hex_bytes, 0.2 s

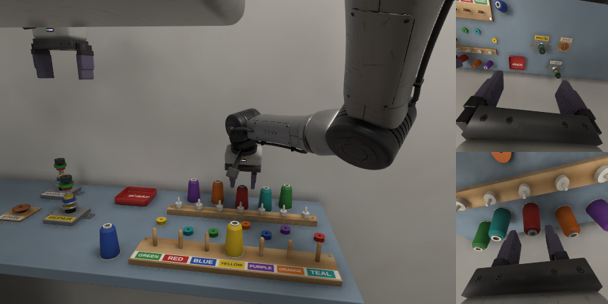R 49 292 737, 3 97 26, -99 0 12, 45. L -365 10 654, 0 100 0, -98 0 20, 94. Base. Camera 378, 1 27 96, 100 -2 0

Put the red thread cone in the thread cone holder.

8448038EE800800800849800800800800800800000800800800
